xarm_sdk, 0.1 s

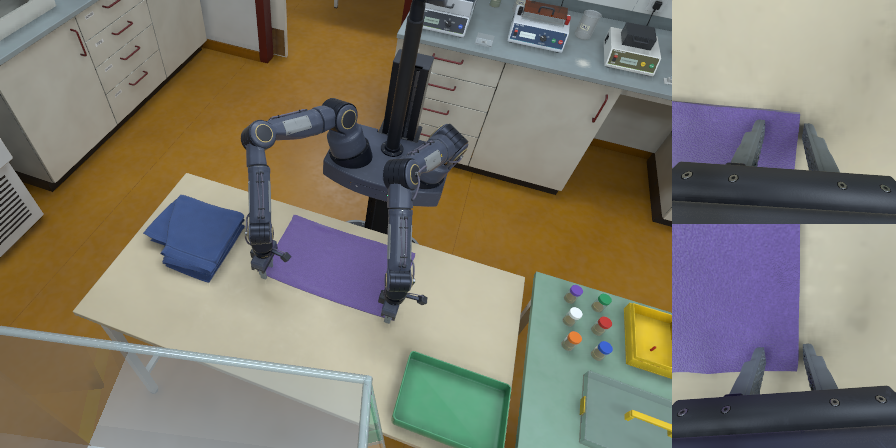R 573 -273 14, -5 0 -100, 100 -1 -5, 42. L 583 180 14, -5 0 -100, 100 -1 -5, 42. Base. Camera 1384 206 1410, -61 -18 -77, -33 94 5
right.set_servo_cartesian([573.5, -272.7, 14.3, -177.2, 0.1, 89.5])
right.set_gripper_position(322)
left.set_servo_cartesian([583.2, 180.4, 14.1, -177.0, -0.1, 89.5])
left.set_gripper_position(325)
base.move(0.0, 0.0, 0.0)

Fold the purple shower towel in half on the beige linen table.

right.set_servo_cartesian([573.5, -272.2, 11.5, -177.3, 0.0, 89.6])
right.set_gripper_position(293)
left.set_servo_cartesian([582.1, 180.1, 10.6, -177.0, -0.1, 89.6])
left.set_gripper_position(293)
